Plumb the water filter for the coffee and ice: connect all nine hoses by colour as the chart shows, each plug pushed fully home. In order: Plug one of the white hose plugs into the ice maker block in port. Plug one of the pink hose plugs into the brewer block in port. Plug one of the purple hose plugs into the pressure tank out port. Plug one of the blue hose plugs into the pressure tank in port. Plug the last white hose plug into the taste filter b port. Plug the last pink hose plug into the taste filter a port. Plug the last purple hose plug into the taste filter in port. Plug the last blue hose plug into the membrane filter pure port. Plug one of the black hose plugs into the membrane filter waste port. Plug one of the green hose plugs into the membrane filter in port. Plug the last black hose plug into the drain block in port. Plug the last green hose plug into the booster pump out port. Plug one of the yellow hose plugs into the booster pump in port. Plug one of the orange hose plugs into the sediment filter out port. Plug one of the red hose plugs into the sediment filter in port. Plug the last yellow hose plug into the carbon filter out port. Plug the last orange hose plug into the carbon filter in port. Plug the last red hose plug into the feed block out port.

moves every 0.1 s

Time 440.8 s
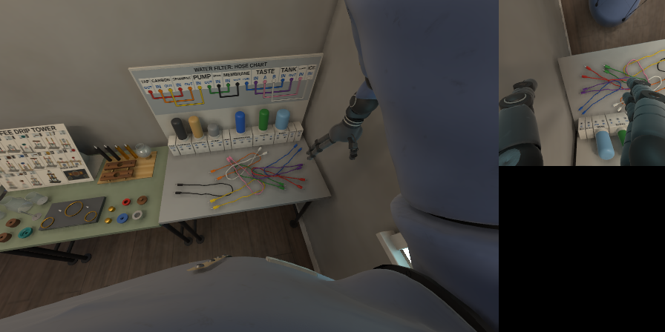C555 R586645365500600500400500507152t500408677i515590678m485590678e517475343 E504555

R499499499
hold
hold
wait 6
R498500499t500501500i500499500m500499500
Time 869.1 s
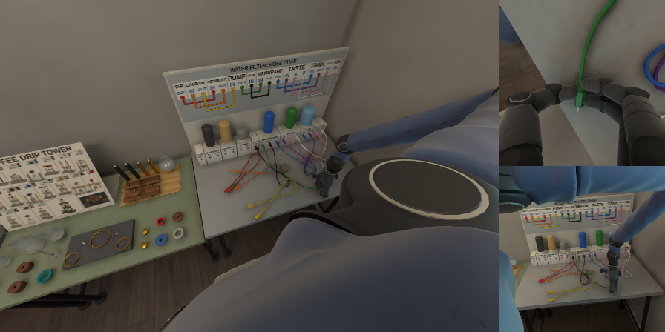C552 R602721378502600499509501600007t500482658i515508660m485514659e661553340 E466552

R485459505498488500500
R476452508497482499500
R471449512497478499500
R468450514496476499500
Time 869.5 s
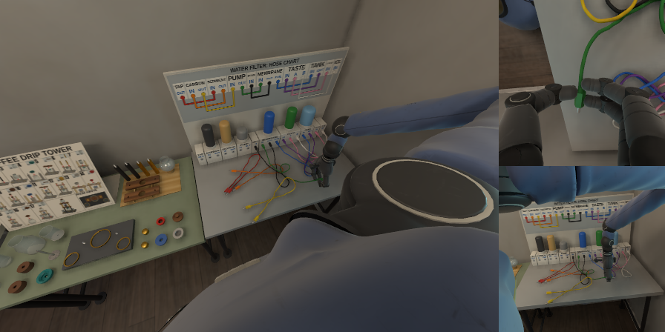C552 R593704383503600497485503599007t500482658i515508660m485514659e663551337 E466552

R466451514496474499500
R465453514498473500500
R460461516499473501500
R454472519500473501500
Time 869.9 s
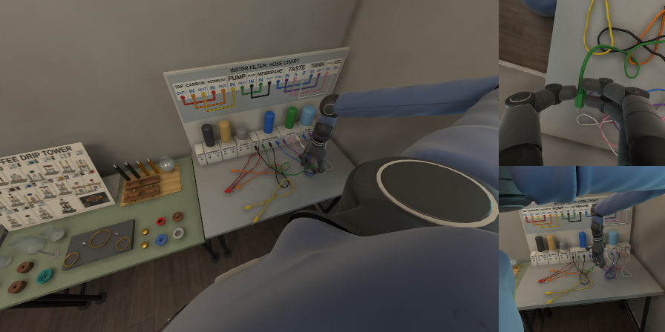C552 R578684389504600496447505585007t500482658i515508660m485514659e659552343 E466552

R447484522499472499500
R445494523499474497500
R443499524499474496500e450510555
R445501522499474495500e445507553
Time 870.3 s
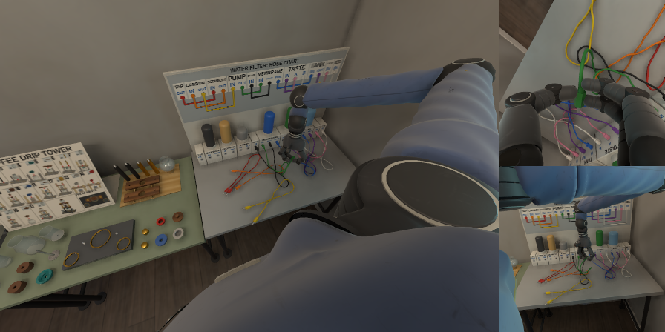C552 R554681400508600497417508556007t500482658i515508660m485514659e641557364 E466552

R449505521499476494500e443507549
R452512518498477493500
R454516519498477493500
R453521519498476493500
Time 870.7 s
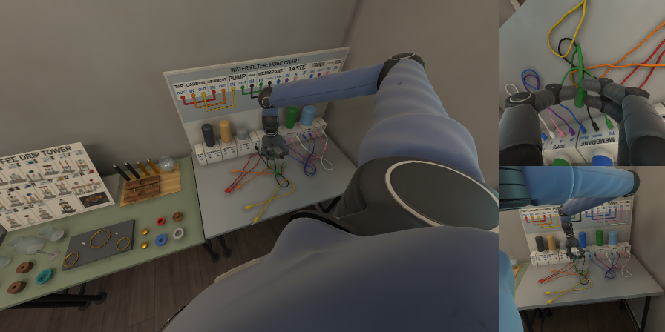C552 R530687410520598499403520517007t500482658i515508660m485514659e614561385 E466552

R452524519499476494500e433507533
R451524519500475496500e435501528
R453524522501476497500e437497523
R457526525502478497500e437499519
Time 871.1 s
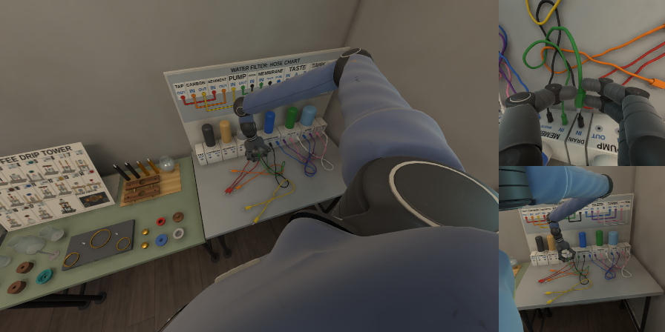C552 R510699420526596506406527481007t500482658i515508660m485514659e584562398 E466552

R466526531502483497500
R477527536502489498500
R486524534502494499500
R492517526502498499500
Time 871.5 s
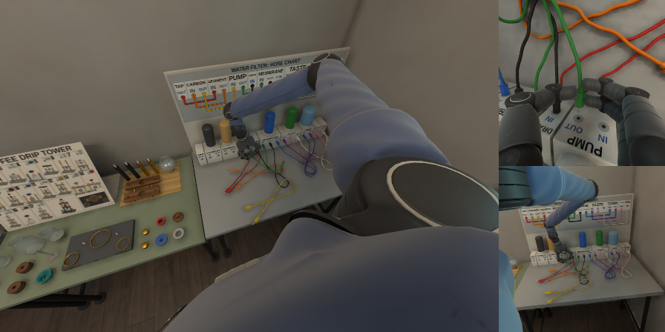C552 R500711435529595511411531467007t500482658i515508660m485514659e564567402 E466552

R495508514
R498502505
R500498500t500513493i500489494m500489495
Rt500510495i500491495m500491496
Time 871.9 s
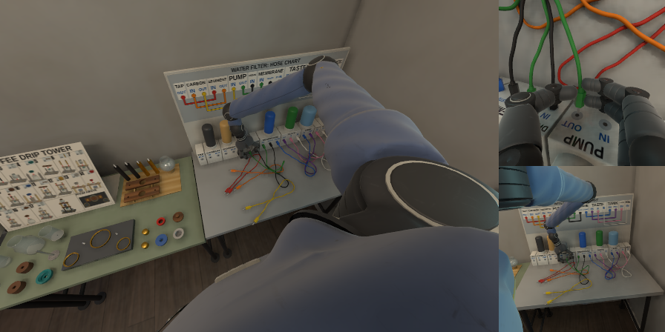C552 R499712438529595512411531467007t500482658i515508661m485514660e561569402 E466552

hold
Ri500490495
R500498498
R501498497
hold
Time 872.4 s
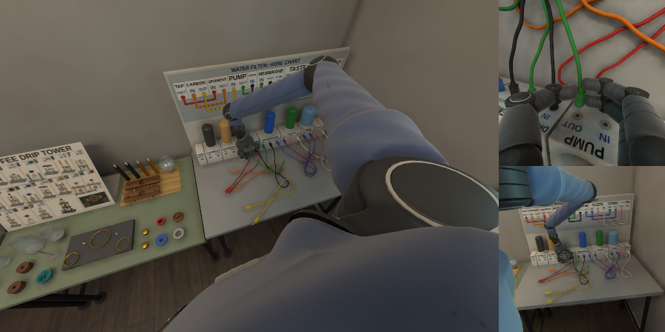C552 R499713438528595513411531467007t500482658i515508661m485514660e562569402 E466552

hold
hold
R500498500500499500500
R500498502
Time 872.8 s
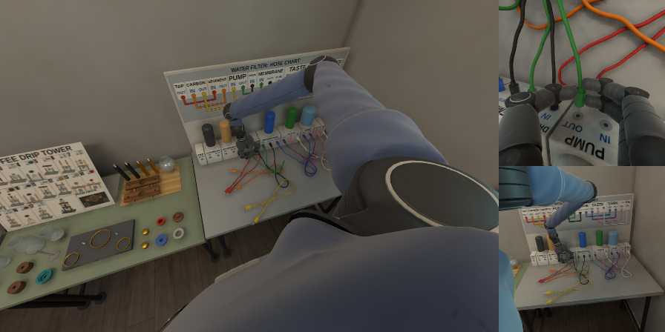C552 R500712438528595513411531467007t500482658i515508661m485514660e562569402 E466552

R499498504500499500500
R498498504
R498498504e493500501
R498498504
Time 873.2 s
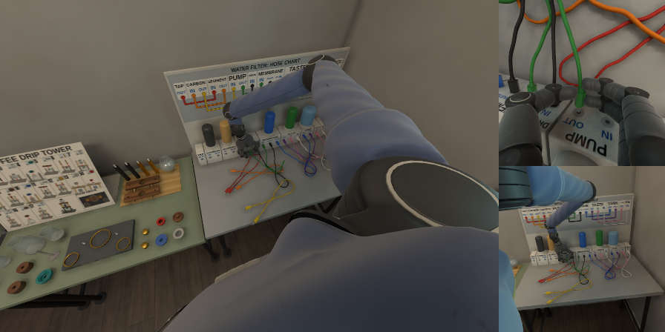C552 R499712441528595513411531466007t500482658i515508661m485514660e560568402 E466552

R498497504
R499498504
R498498505t500512494i500489493m500489495
R497498505500501500500t500514493i500488492m500488494
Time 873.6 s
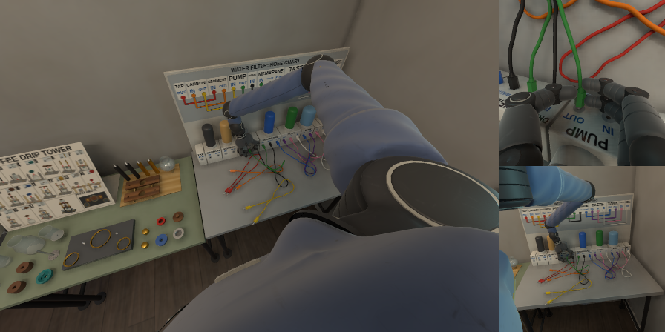C552 R498712443528595513411531466007t500482658i515508661m485514660e559568403 E466552

R497499505499502500500t500515492i500486492m500487494
R497498506
R497498507500501500500i500486491
R496498508500501500500
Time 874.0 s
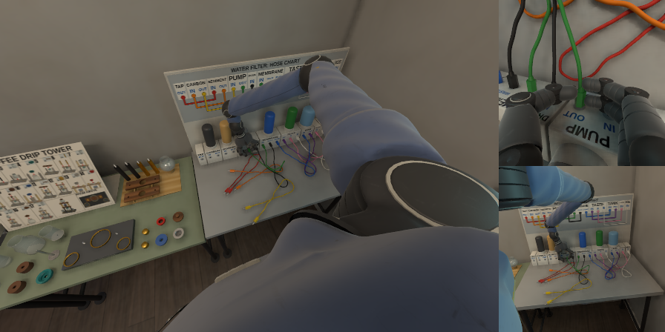C552 R498712444529595512411531467007t500482658i515509662m485514660e557569403 E466552

hold
R498498504
hold
hold
hold
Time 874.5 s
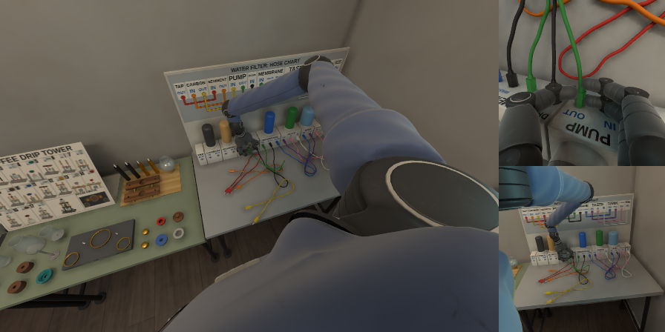C552 R497712445529595512411531467007t500482658i515509662m485514660e557569403 E466552

R499498500t500513493i500488492m500488494
R500498497t500506496i500498495m500496497
R500498497t500497500i500510498m500505499
Rt500493502i500512498m500509500
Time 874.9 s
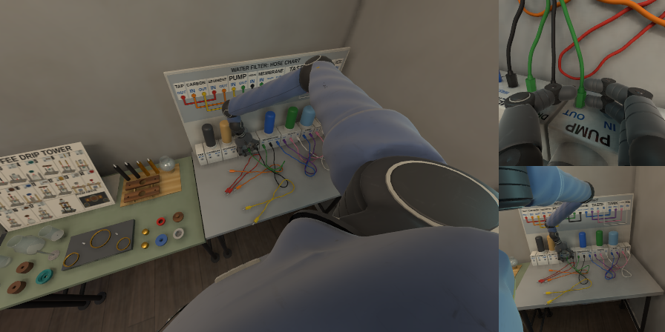C552 R498712444529595511411531468012t500480658i515514660m485517659e558569402 E466552

R500497497t500493502i500513499m500509501
R500497497t500494502i500508500
Rt500498499m500502500
R500496497t500500499
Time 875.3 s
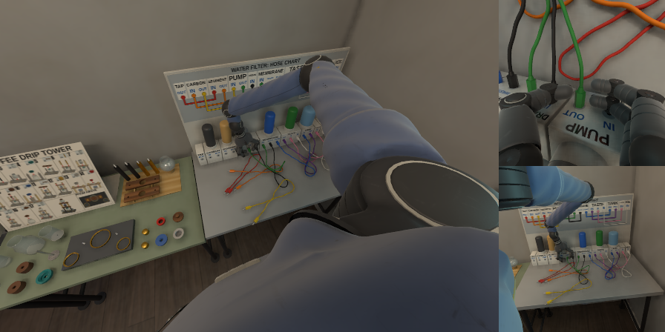C552 R498712444529595511411531468027t500474659i515523660m485524660e558568403 E466552

R499485490
R498475481500499500500
R504473465500494500500e520485499
R511477450499487501500e530483497
